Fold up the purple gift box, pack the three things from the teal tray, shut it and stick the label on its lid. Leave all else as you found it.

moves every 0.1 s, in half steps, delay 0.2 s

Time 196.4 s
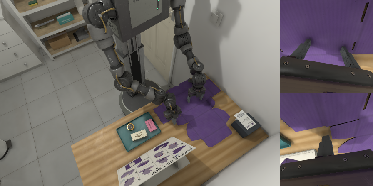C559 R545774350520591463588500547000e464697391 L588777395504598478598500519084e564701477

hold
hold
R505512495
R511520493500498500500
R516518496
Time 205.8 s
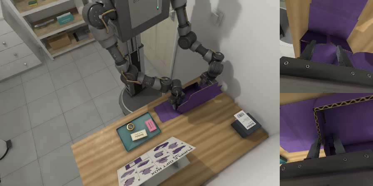C559 R552773382512597479587500549035e472700405 L602760411488599493549500413058e572697472

R552470564
R545476533
R508466500498500499493
R482444486484500492500
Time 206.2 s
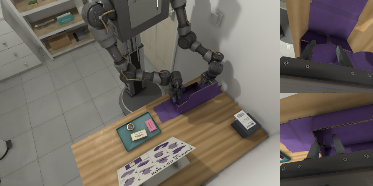C559 R555766394512597479587500549035e470701408 L602760412488599493549500413058e572697472

R476430485469500483474
R455446474472500484500
R425480454486500491484
R409510439495502497500
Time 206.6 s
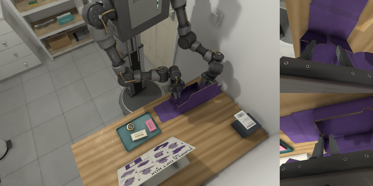C559 R552755392519592467587500549009e467701402 L602760412488599493549500413058e572697472

R406524432498502499500
R413536430496500499500e409496470
R419544429e414492477
R423548428
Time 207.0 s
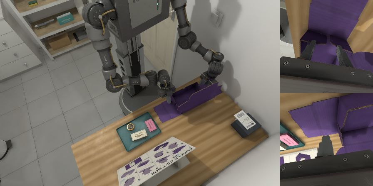C559 R535756381521590463588499548000e449700392 L602760411488599493549500413058e571697472

R426552429498500500500
R434566440
R447574451498500499500
R469556472
